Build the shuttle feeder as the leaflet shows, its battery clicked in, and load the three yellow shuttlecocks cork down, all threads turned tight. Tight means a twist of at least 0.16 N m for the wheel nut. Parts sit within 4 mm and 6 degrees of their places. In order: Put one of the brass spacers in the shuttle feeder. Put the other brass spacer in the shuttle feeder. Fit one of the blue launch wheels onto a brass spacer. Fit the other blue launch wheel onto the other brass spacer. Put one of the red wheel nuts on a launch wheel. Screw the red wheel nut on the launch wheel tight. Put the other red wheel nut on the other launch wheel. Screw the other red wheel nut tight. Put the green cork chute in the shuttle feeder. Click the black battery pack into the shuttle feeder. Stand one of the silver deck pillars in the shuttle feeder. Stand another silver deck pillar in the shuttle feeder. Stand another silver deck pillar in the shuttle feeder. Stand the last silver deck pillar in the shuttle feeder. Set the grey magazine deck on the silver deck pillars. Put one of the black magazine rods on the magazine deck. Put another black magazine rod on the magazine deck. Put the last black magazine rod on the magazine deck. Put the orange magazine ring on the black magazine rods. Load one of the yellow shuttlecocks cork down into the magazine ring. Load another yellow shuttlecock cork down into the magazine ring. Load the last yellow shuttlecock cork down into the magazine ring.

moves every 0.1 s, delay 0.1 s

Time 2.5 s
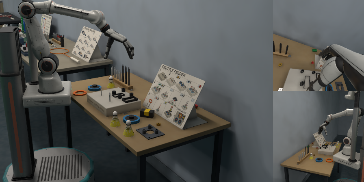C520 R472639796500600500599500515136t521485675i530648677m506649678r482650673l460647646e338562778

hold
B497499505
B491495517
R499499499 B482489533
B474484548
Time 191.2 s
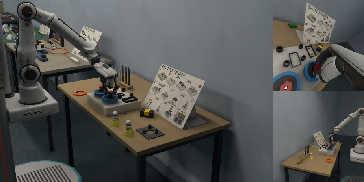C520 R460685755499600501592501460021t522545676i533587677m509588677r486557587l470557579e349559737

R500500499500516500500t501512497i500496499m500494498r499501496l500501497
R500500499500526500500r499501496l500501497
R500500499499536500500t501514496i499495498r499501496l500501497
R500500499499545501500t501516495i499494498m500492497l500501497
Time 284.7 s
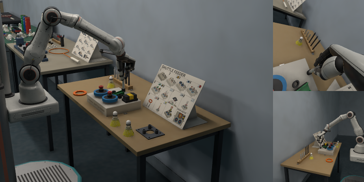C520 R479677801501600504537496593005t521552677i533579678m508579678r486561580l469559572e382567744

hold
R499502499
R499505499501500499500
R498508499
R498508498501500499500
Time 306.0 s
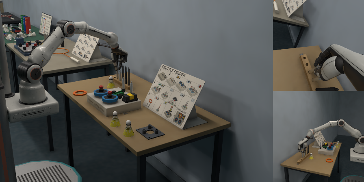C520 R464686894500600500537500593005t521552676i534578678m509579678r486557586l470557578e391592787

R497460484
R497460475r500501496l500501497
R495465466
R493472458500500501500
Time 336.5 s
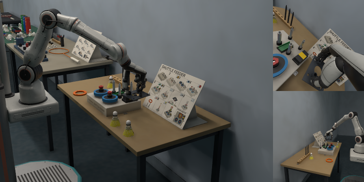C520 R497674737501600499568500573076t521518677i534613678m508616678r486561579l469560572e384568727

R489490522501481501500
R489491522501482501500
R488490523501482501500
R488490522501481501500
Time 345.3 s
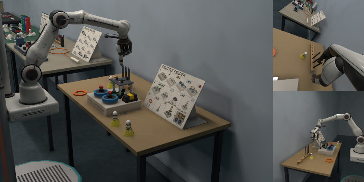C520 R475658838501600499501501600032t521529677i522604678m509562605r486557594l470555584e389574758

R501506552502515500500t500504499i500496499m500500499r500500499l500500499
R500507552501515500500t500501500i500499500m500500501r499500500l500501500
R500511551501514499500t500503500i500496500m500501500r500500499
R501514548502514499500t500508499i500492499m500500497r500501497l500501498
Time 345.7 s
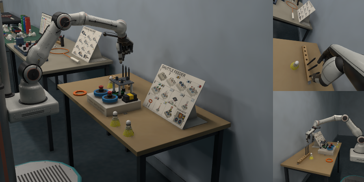C520 R475661858499600499520501598030t521531676i522602678m509561605r486557594l470556584e390578765

R501520539502512499500t500501500i499500500m500501500r501500500l501500500
R501525530501509499500t500498500m500500501r500500501
R500528518501505499500l500499502
R500527507i500501500
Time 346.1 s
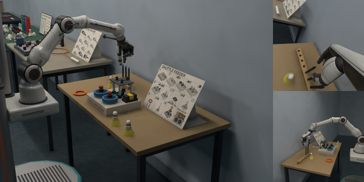C520 R475672874498600499536502593029t521531676i521602678m509562605r486557594l470556584e393585776

R499521500
R500514499
R500506499501501499500l501500500
R500503498
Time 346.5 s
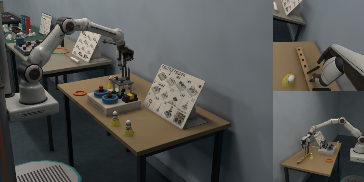C520 R475679875499600500537501593030t521531676i522602678m509562605r486557594l469555585e393586777

hold
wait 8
Rt500504500i500496500
R500500499
Rt500504500i500496500
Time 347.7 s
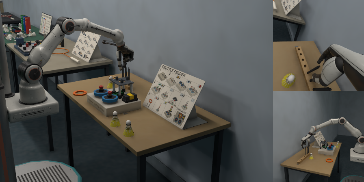C520 R475680875500600500537500593029t521531676i522601678m509562605r486557594l470555585e393586777

Rt500503500i500495500
Rt500503500
Rt500503500i500495500
Rt500503500i500495500
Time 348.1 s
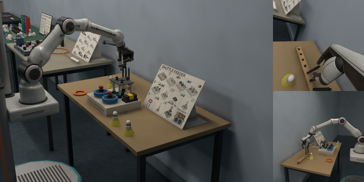C520 R476680875500600500537500593021t522537676i522595678m509562605r486557594l470555585e393586777

Rt500503500i500495500
Rt500504500i500495500
Ri500495500
Rt500504500i500495500
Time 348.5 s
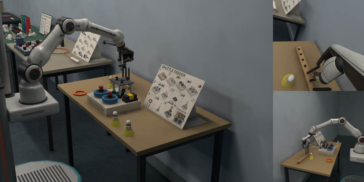C520 R476680875500600500537500593014t522541676i522590678m509562605r486557594l470555585e393586777

Rt499504500i500495500
Rt499504500i500494500
Rt499504500i500494500
Rt500504500i500494500
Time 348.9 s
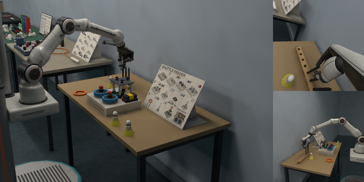C520 R476680875500600500537500593007t521545676i522584678m509562605r486557594l470555585e393586777

Rt500504500i501494500
Rt500504500i501494500
Rt500501500i500497499
R499496499500499500500t501505498i501494497m500500498r500500498l500500498
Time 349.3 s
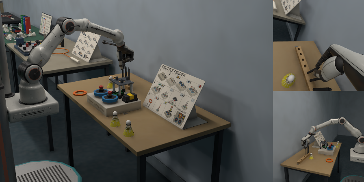C520 R476680875500600500537500593001t521548677i523578679m509562605r486557594l470555585e393586777

R499492499t501507498i501494497m500500495r500500496l501500496
R500485499t501508498i501493498r500500496
R500479498m500500495r500500496l501501496
R499474494m500500496r500500496l501501496
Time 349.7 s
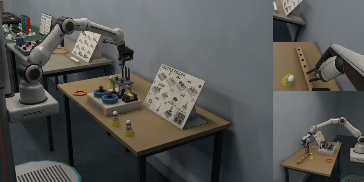C520 R476676875500600500536500593000t521549676i523578678m509562600r486557590l470555581e393585776

R497472488m500500496r500500496
R495471478m500500496r500501496l500501497
R493470468m500500496r500501496l500501497
R491471459
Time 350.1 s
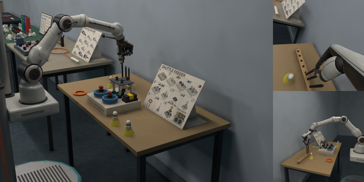C520 R474664868500600500536500593000t521549676i523577679m509562595r486557585l470557577e388578769

R490474453m500501497r499502498l500501498
R490476450500500501500
R490478448
R492478447r500502499
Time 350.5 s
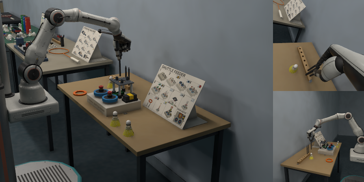C520 R471654851501600501536498593000t521549676i523577679m509563592r486559582l469558574e380570759

R494478448
R499478449
R503477450
R508475450499500501500
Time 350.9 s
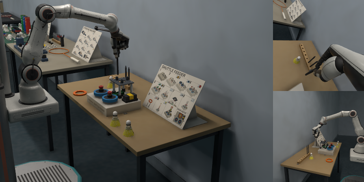C520 R469644827501600502537498593000t521549676i523577679m509563592r486560582l469558574e369563746

R512474451
R518475453
R522476455
R525482458
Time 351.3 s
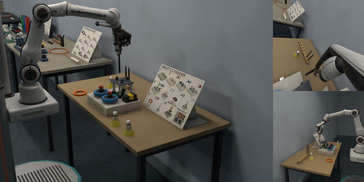C520 R474634809501600502537497593000t521549676i523577679m509563592r486561582l469558574e368562743

R526488461
R521500469
R514510479
R507514489
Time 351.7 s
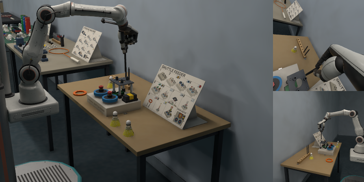C520 R485630792500600502536498593000t521549676i523577679m509563592r486561582l469558574e377565740

R502510496
R500505499
R499501499500500499500
hold
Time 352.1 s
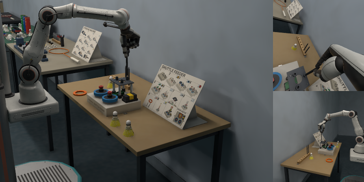C520 R487634790500600501536499593000t521549676i523577679m509563592r486561582l469558574e377565740

hold
R499499500
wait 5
R498499500
hold
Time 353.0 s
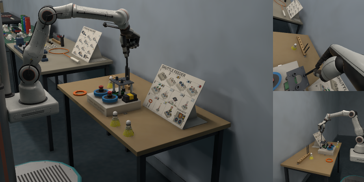C520 R486634790500600502536498593000t521549676i523577679m509563592r486561582l469558574e377565740

hold
hold
R500500500
R500501500t502507499
R499502499
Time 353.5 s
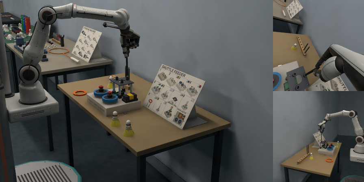C520 R487634790500600502536498593000t521549676i523577679m509563592r486561582l469558574e377565740

R499502499
R500503499
R500504500
R499504500
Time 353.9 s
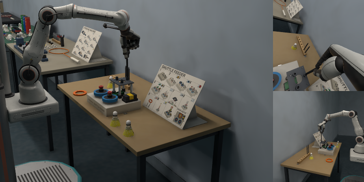C520 R487636790500600502536499593000t521549677i523577679m509563592r486561582l469558574e378565740

R498503500
R499504499
R499504499
R499504499
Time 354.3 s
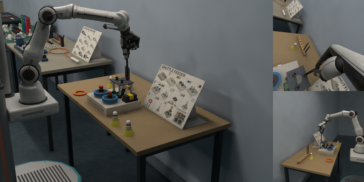C520 R487637790501600502536498593000t521549677i523577679m509563592r486561582l469558574e378565740

hold
hold
hold
R499502499
R499503499
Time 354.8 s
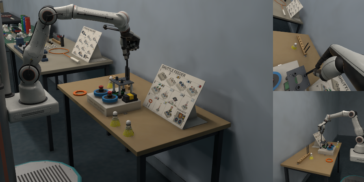C520 R487638790500600502536498593000t522549677i523577678m509563592r486561582l469558574e378565740

hold
hold
hold
R499502500
R500505500
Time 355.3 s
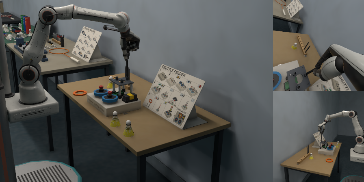C520 R487639790500600502536498593000t522549677i523577678m509563592r486561582l469558574e378565740

R500508500500500501500
R500509500
R500507500
R499504500
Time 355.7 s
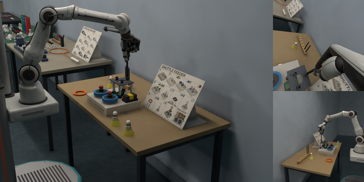C520 R487642790499600502537499593000t522549677i523577678m509563592r486561582l469558574e379566740

hold
hold
R499500499
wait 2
R499497500t500507498i501495499
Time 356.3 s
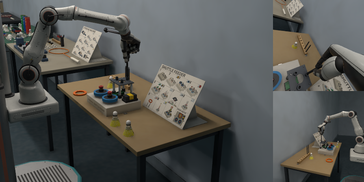C520 R487642790499600502536499593000t522550677i523576678m509563592r486561582l469558574e379566740

R499495500
R499493500
R499492499t500507498i501493498
hold
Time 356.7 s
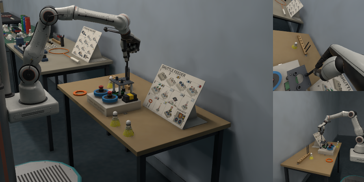C520 R487641790499600502536499593000t522551677i523577679m509563592r486561582l469558574e379566740

hold
hold
hold
hold
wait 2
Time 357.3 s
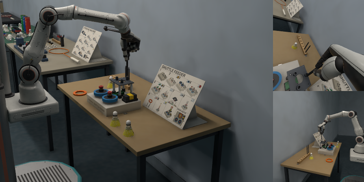C520 R487640790499600502536499593000t521550677i523578679m509563592r486561582l469558574e379566740

R499499499502500500500
R500500498504500500500
R500500497505500500500
R499501497505500500500
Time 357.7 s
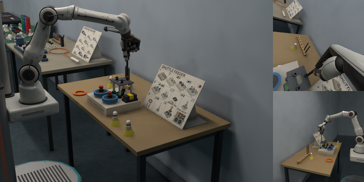C520 R487640790499600506536495593000t521550677i523578679m509563592r486561582l469558574e379566739

R499500498503500499500
hold
hold
hold
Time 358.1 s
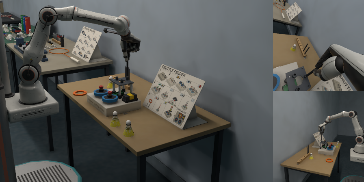C520 R487641790500600509536492593000t521550677i523578679m509563592r486561582l469558574e378566739

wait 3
R498499500
R498500500
R498502500
R498503500
R499503500
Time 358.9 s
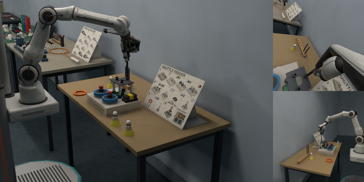C520 R487642790500600509536492593000t521550677i523578679m509563592r486561582l469558574e378566739

R499504500
R499504500
R499502500
R499500499
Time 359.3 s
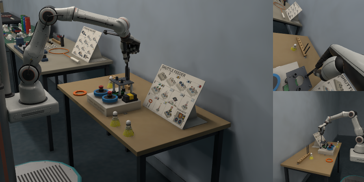C520 R487643790500600509536492593000t521550677i523578679m509563592r486561582l469558574e379566739

R499500499
hold
Rt502508498i501491497
hold
R499502499
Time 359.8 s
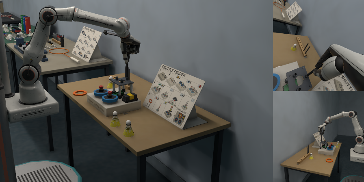C520 R487644790500600509536492593000t521550677i523578679m509563592r486561582l469558574e379566739

R499505499501500500500
R499508499
R499509499
R499507500
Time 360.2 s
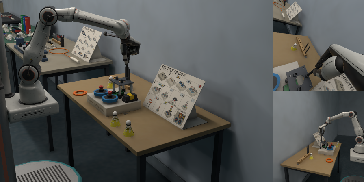C520 R487646790500600510536491593000t522549677i523578679m509563592r486561582l469558574e379566739

R499503500
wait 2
Rt501504499i501495499
R499499499t500499500i500499500
Ri500501500
Rt500499500i500501500
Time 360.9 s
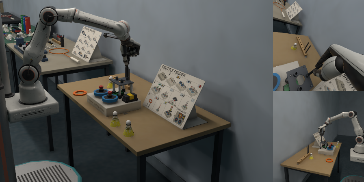C520 R487648790500600510536491593002t521548677i523578679m509563592r486561582l469558574e379566739

Rt500498500i499502500
Rt500497500i499503500
Rt500492500i498515500m500498504r500499502l500498503
Rt500489500i498516499m500498506l500498505
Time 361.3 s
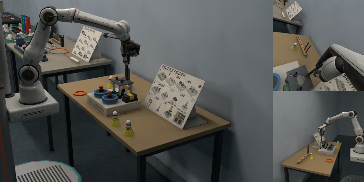C520 R487648790500600510536491593007t521544677i522583679m509563593r486560582l469558575e379566739

Rt500492500m500500504r500496506l500499504
R499499500t500498500i500504499m500500503r500496506
Rm500500503r500497505l501500502
Rt500502500m500500503r500500503l501500502
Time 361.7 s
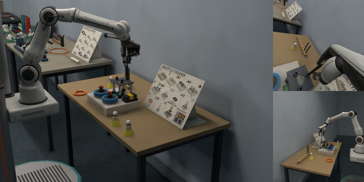C520 R487648790500600510536491593019t521538677i521595678m509562598r486556589l469557579e379566739

Rm500500503r500500503l500500502
Rm500500503l500500502
Rm500500503r500500502l500500502
Rm500500503r500501502l501500502
R499495499m499500503l501500502
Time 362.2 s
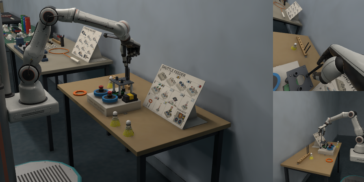C520 R487648790500600510536491593018t521539677i522595678m509561603r486556593l469556582e379566739

R499489499t500499500i500501500m499501503
R499478500t500493500i500506500l500499501
R498469502t500492500i500507500l500499501
R498465511499500500500
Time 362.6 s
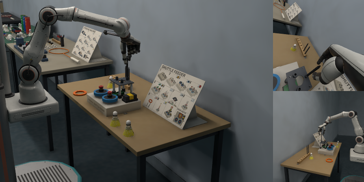C520 R487639790500600510536491593027t521533677i522600678m508562606r486557593l470556584e378565739

R498467521
R497479534498500501500
R496493544
R495508551499500500500
